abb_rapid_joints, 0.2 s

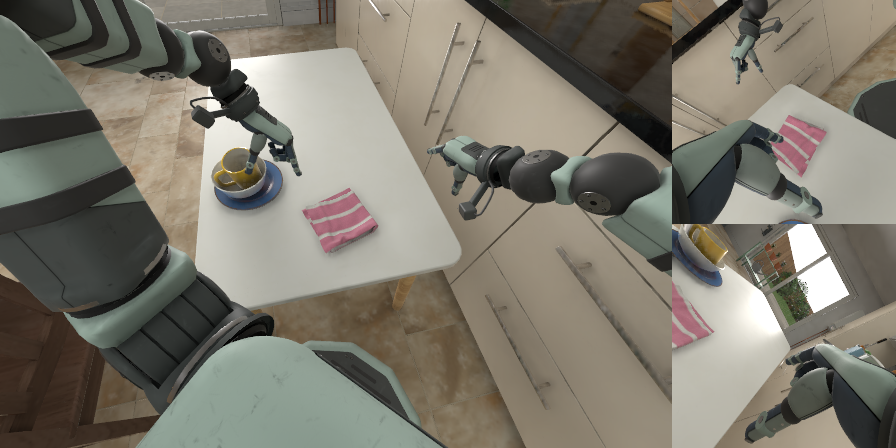R joints 105 25 84 98 35 10 -79, 556 63 731, 31 21 -93, 46 82 34, 61, tips 12 -11 103, 13 89 104, 5 36 62, -8 34 56. L joints 170 21 -36 113 -30 -54 -60, 358 338 749, -30 -4 -95, -63 76 17, 58, tips 12 10 103, 12 -85 105, 5 -36 63, -8 -34 56. Torso joints 407. Camera 112 39 1127, 46 29 -84, 54 -84 0
T_ROB_R: MoveAbsJ [104.6,25.5,83.9,98.0,35.1,9.8,-78.8], vmax, fine, tool0;
T_ROB_R: g_MoveTo 60.7;
T_ROB_R: Set_thumb [12.4,-10.6,103.2];
T_ROB_R: Set_index [12.7,88.9,103.8];
T_ROB_R: Set_middle [4.9,36.5,62.5];
T_ROB_R: Set_ring [-8.3,33.9,55.5];
T_ROB_L: MoveAbsJ [169.9,21.3,-35.8,113.4,-30.1,-53.9,-60.0], vmax, fine, tool0;
T_ROB_L: g_MoveTo 58.2;
T_ROB_L: Set_thumb [12.2,9.8,103.4];
T_ROB_L: Set_index [12.4,-85.4,104.9];
T_ROB_L: Set_middle [5.4,-36.5,62.5];
T_ROB_L: Set_ring [-8.2,-33.5,55.9];
Set_torso [407.3];

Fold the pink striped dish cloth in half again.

Stop;
